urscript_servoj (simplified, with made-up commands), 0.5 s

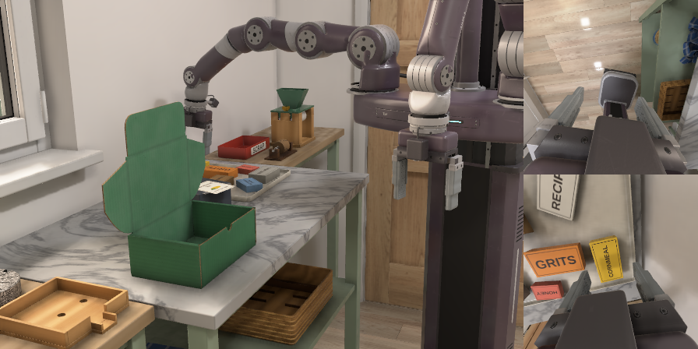R joints 81 84 -12 52 0 49 -100, 154 -774 80, 2 -12 -99, 32 -94 12, 78. L joints -8 24 25 111 0 20 8, 389 140 154, 0 0 -100, 0 -100 0, 94. Torso joints 773. Base. Camera 1400 679 503, -70 -66 -26, -68 73 -2
right: servoj([1.4147, 1.4685, -0.2036, 0.9013, 0.0086, 0.8530, -1.7481])
right: rq_move(43)
left: servoj([-0.1406, 0.4149, 0.4335, 1.9429, 0.0046, 0.3512, 0.1360])
left: rq_move(0)
set_torso([0.773])
set_base([0.000, 0.000, 0.0000])

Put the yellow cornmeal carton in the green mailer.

right: servoj([1.4152, 1.4861, -0.1978, 0.8888, 0.0068, 0.8321, -1.7510])
left: servoj([-0.1413, 0.4153, 0.4333, 1.9425, 0.0028, 0.3517, 0.1385])
